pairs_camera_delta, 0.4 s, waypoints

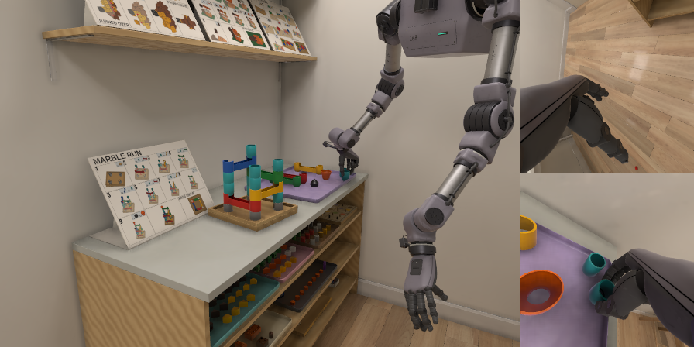R 433 -4 1843, 0 97 24, 72 -16 67, 36, tips 15 21 124, 23 71 126, 5 71 125, -11 40 66, -27 38 59. L 436 348 928, 50 86 0, 75 -44 49, 96, tips 15 12 123, 26 -105 124, 5 -106 125, -16 -106 122, -40 -102 103. Base. Camera 1224, 0 -97 -24

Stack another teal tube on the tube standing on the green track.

R: position x=+0 y=-8 z=-2 rotation rx=+0.1 ry=+0.5 rz=+0.2 grip=-1 thumb thumb_x=+0 thumb_y=-1 thumb_z=+0 index index_x=+0 index_y=+1 index_z=+0 middle middle_x=+0 middle_y=-1 middle_z=+0 ring ring_x=+0 ring_y=+0 ring_z=-1 little little_x=+0 little_y=+0 little_z=+0 | L: position x=+0 y=+0 z=+1 rotation rx=+0.0 ry=-0.1 rz=+0.2 | base forward=+0 left=+0 turn_left=+0.0
